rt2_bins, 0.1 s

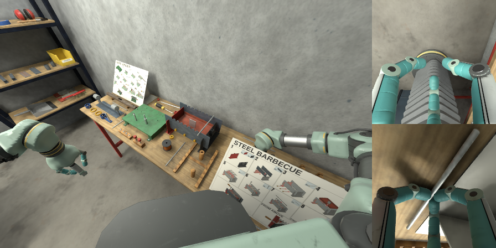R 365 -404 824, -13 12 -98, -71 68 17, 4, tips 0 -14 132, 6 5 133, -7 4 133. L 421 393 987, 0 0 -100, 97 -24 0, 32, tips 0 24 146, 20 -12 146, -21 -12 147. Base. Camera 105 -13 1521, 69 -11 -72, -16 -99 0

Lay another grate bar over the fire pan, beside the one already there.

0 131 129 138 128 127 132 255 128 128 128 127 128 127 129 128 127 128 128 128 128 128 128 197 128 128 128 128 128 128 128 128 128 128 128 128
